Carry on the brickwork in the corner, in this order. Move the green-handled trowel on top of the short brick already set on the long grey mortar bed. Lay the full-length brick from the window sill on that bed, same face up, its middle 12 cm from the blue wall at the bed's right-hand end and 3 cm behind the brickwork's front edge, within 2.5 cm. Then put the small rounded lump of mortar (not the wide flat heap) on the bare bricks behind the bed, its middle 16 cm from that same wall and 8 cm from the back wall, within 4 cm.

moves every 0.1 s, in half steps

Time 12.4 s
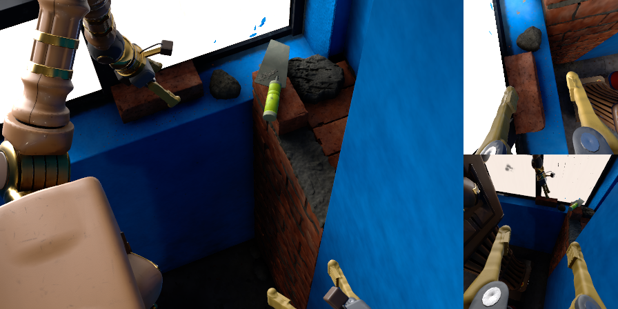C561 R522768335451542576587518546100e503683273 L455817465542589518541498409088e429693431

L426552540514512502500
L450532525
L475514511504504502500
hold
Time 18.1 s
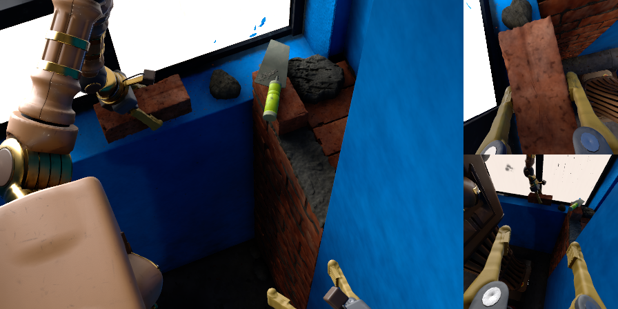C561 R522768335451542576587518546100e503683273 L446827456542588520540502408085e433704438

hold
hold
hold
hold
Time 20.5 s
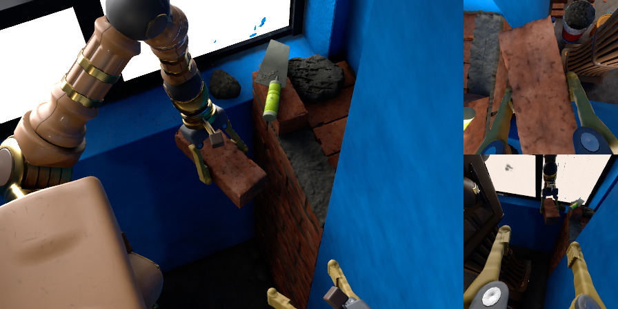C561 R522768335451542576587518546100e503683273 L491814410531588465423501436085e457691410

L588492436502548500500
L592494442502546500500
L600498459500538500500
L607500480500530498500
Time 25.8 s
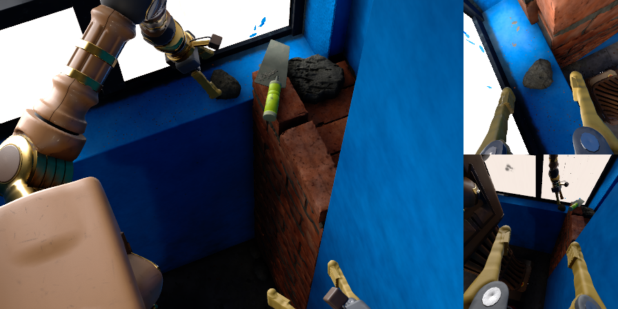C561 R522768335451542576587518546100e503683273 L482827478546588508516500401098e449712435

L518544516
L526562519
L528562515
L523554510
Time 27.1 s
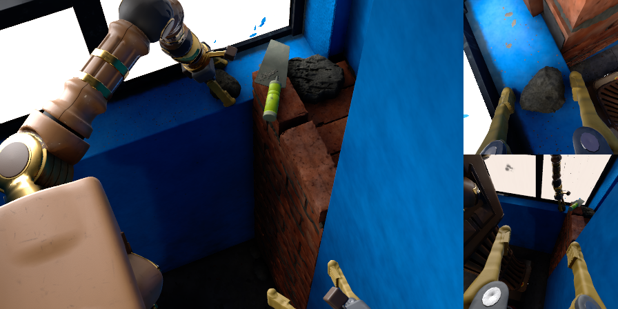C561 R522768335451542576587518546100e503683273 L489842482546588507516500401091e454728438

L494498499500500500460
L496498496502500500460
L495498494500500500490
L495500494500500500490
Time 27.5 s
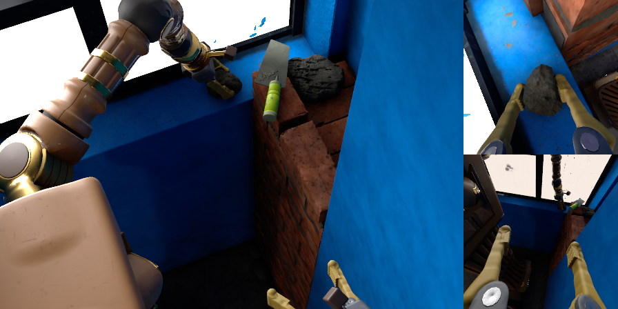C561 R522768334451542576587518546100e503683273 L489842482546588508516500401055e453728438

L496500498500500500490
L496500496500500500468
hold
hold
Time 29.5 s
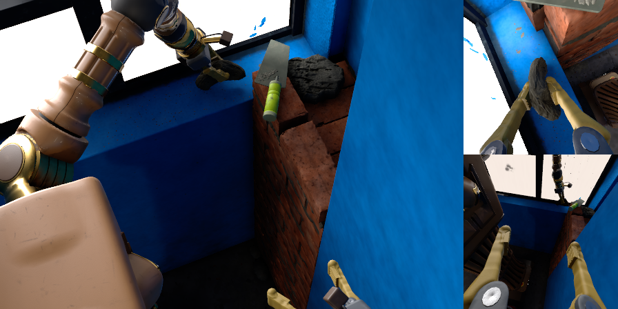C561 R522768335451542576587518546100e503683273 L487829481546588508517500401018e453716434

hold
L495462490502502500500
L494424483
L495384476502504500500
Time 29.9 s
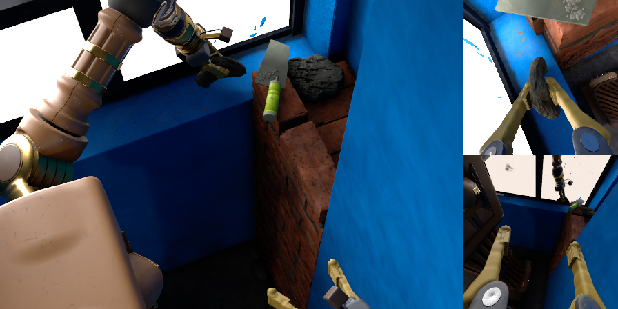C561 R522768335451542576587518546100e503683273 L487822480546588508516500401018e452712432

L497366470500504500500e525428433
L510364463500506500500e534434420
L531376452
L562408437500506500500
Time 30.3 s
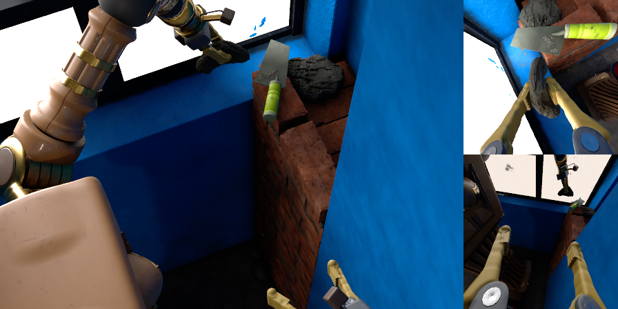C561 R522768335451542576587518546100e503683273 L491801474547588507513501401018e452696420

L589442426500506502500
L606472418498508500500
L616490419500508500497
L616496419500506500496e581544435
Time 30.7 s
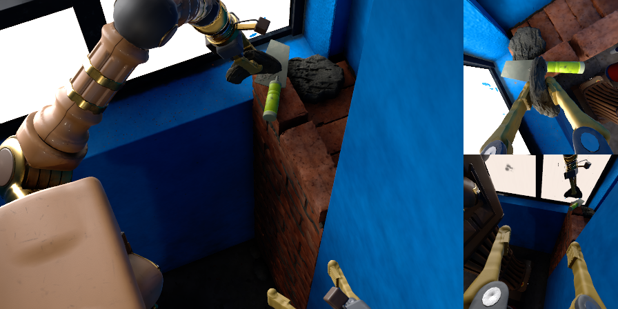C561 R522768335451542576587518546100e503683273 L509796461546588505509501400016e460692407

L616498417500506500507e583552433
L616496415500506498490e579556433
L618500417500506498500
L618504419500506498500
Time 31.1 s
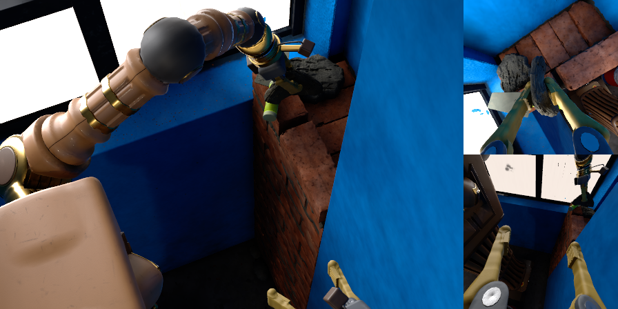C561 R522768335451542576587518546100e503683273 L529796447546589503506500400011e470696395

L616514423500506498500
L609536432500506498505
L603562445
L589588464
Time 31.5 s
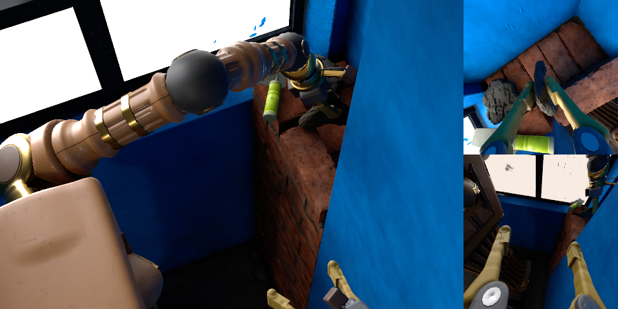C561 R522768334451542576587518546100e503683273 L549803436546589501503500400016e478706387

L576604478
L557602488500500498497
L539592492e535640524
L522578498500500498496
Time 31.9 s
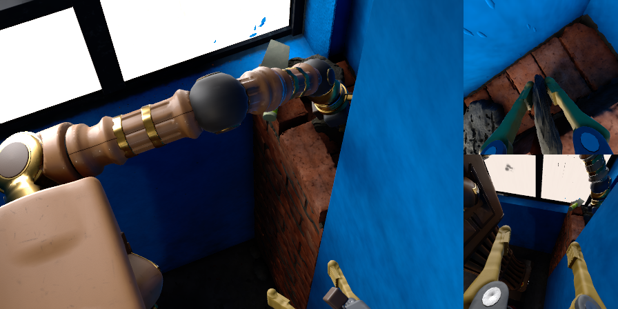C561 R521768335451542576587518546100e503683273 L560819434546589501503500400014e485723389

L510566499
L500544502
hold
hold
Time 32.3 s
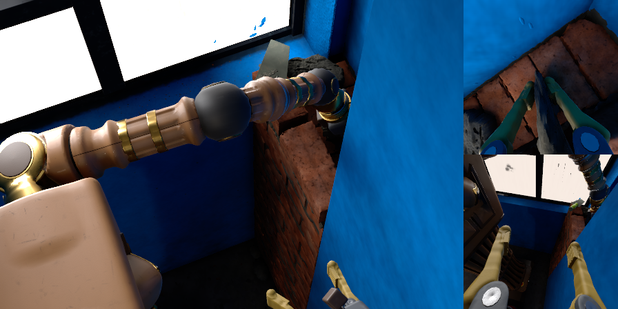C561 R521768334451542576587518546100e503683273 L562825434547588501502500400014e486730391

L486514503500498500500
hold
L486512503
hold
hold
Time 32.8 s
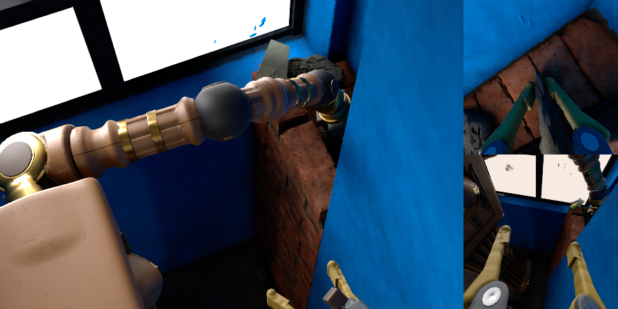C561 R521768334451542576587518546100e503683273 L562825434547588501503500400014e486731391

hold
L488510503500500500540
L486508503500500500540
L489508505500500500540
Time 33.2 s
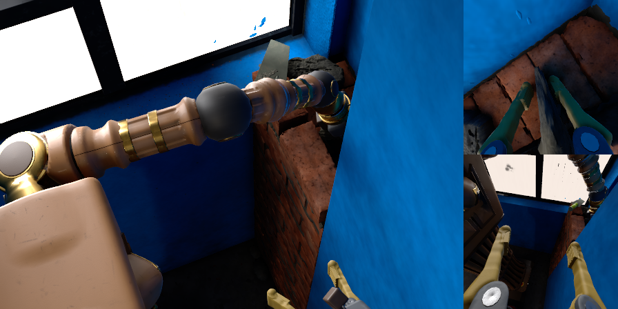C561 R522768335451542576587518546100e503683273 L562827434546589501502499400038e486731391

L489500505502500498531
hold
hold
L488488501500498500505
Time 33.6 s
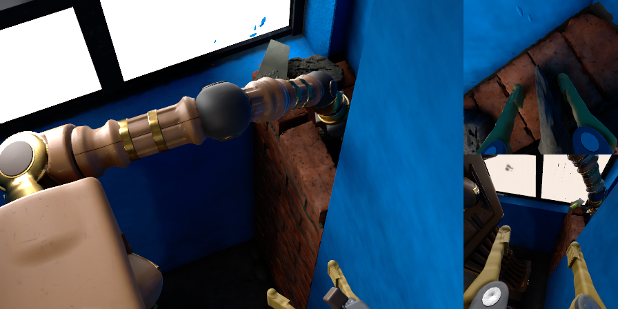C561 R522768335451542576587518546100e503683273 L562827434547588501502500400060e486731391

L474464499
L460432498500500500506
L443402498500500498500
L435386497500500498506
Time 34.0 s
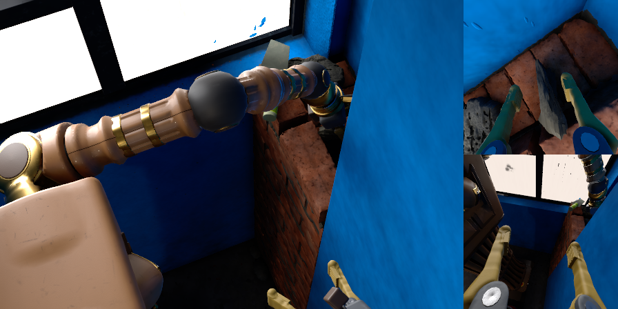C561 R522768335451542576587518546100e503683273 L556816434547588502503501400074e484722389

L432380499e478428478
L435384497500500500503e474434483
L443398498e478452486
L453420497
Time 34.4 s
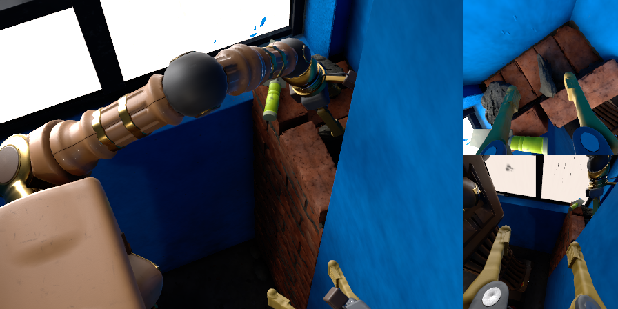C561 R522768334451542576587518546100e503683273 L546798433547588502503501400080e477704385

L470452499498500500500
L484476500
hold
hold
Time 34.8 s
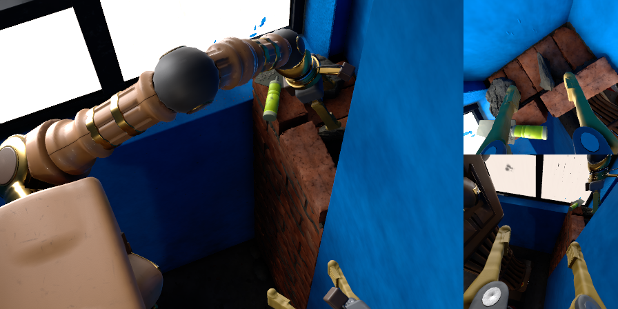C561 R522768335451542576587518546100e503683273 L544794434547588501503500400080e474699384

hold
hold
hold
L500530496500496504494
L505562493499490510488e542574520
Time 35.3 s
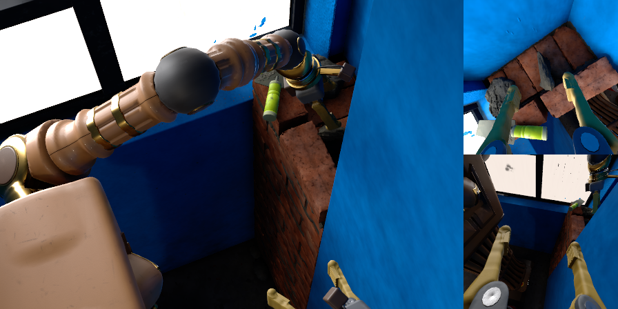C561 R521768335451542576587518546100e503683273 L544796434546589502504500400070e475700384

L511594491500486514500
L517602492500484514500
L517598492499488510500
L517584494499490506500
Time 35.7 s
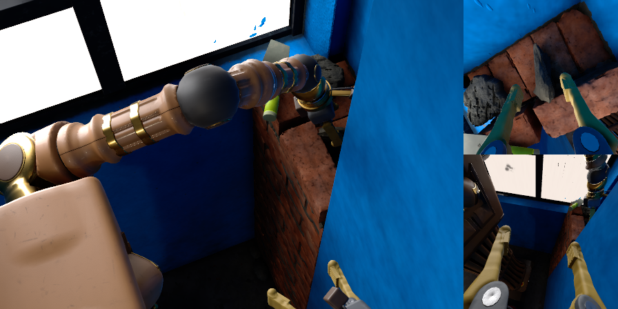C561 R522768335451542576587518546100e503683273 L548813432538592505512500401068e481711385

L514568498
L512556501500498500497
L512548503
L512544501
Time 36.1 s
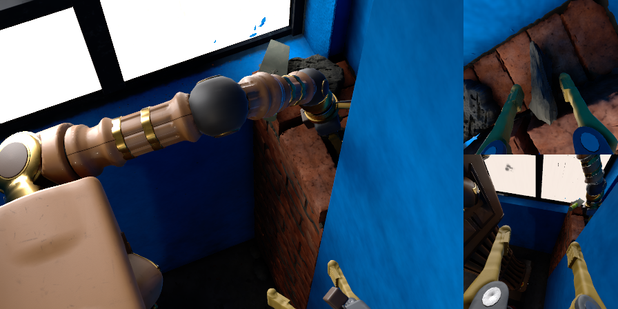C561 R522768335451542576587518546100e503683273 L551823432537593505513500401065e485721387

L508530501
hold
hold
hold
hold
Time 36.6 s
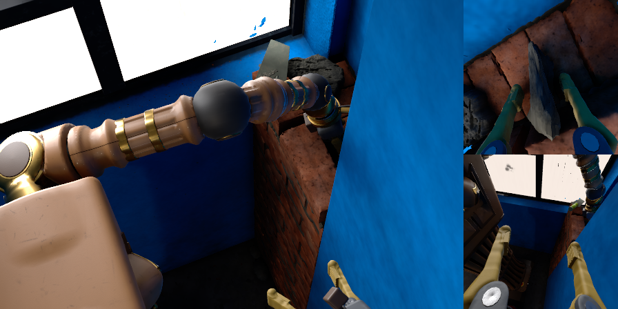C561 R522768335451542576587518546100e503683273 L553826433537593505513500401065e486725388

hold
hold
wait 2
L494494501
hold
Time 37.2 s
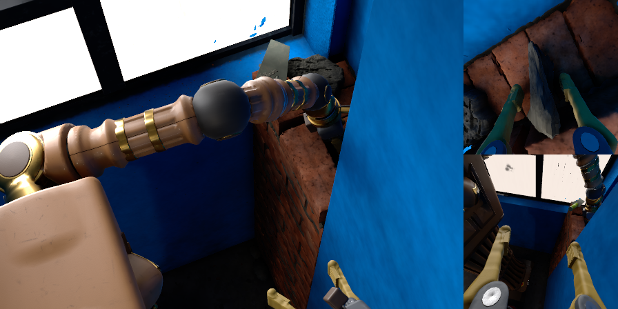C561 R522768335451542576587518546100e503683273 L553826433537593505513500401065e486725388

hold
hold
L492496501500498500460
L492498499500498500460
L494498499500500498460
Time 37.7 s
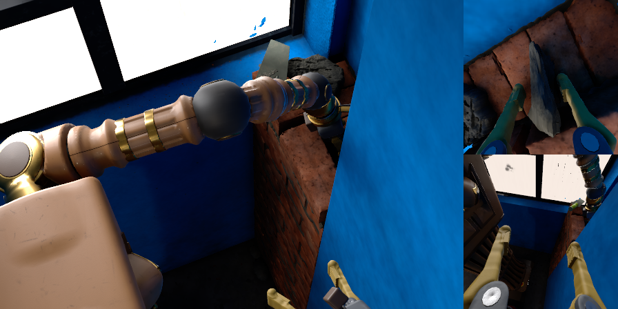C561 R522768335451542576587518546100e503683273 L553826433536593505514500401050e486725388

L494498499500500498500
hold
hold
L496494498500500498496
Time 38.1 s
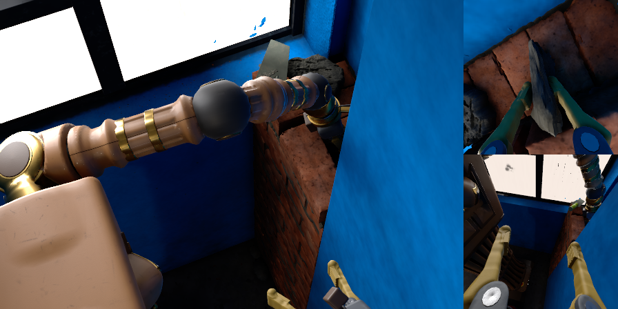C561 R522768335451542576587518546100e503683273 L553826433537593505513500401024e486725388

L504486502500506498500
L516478502500514496500
L527478505501520494500
L530488503501522494500
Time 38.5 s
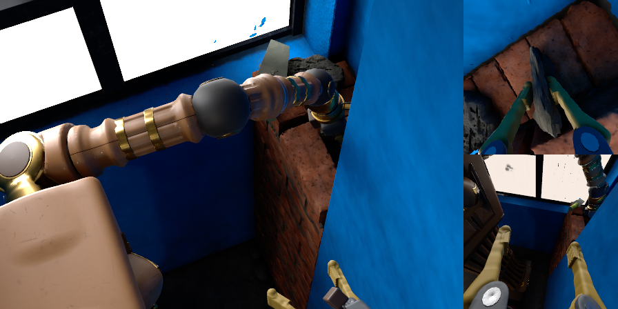C561 R522768335451542576587518546100e503683273 L556824433538592503507500400020e486726389

L525504503499516494500
L516512500500510496500
L506512499
hold
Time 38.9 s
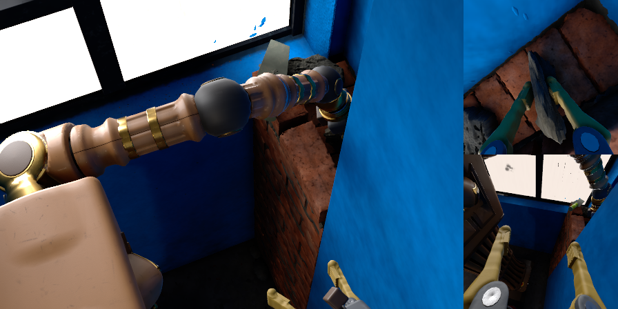C561 R521768335451542576587518546100e503683273 L560825434540592500499500400020e486730392

hold
hold
L492502501500498498539
hold
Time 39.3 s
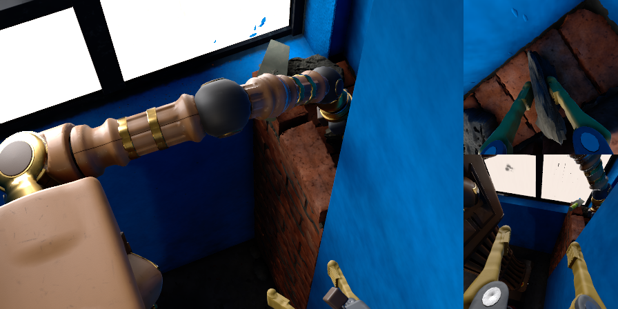C561 R521768334451542576587518546100e503683273 L560826434540592500499500400025e486731392

hold
hold
hold
hold
L490490499500500498506
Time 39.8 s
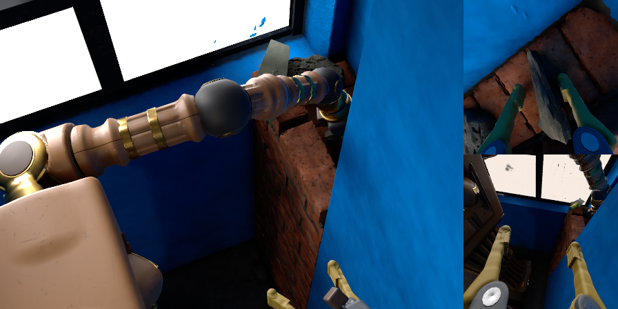C561 R522768335451542576587518546100e503683273 L560826434540592500500500400059e486731392

L480464498
L466432500500500498508
L454400499e491448487
L443384498500500500506
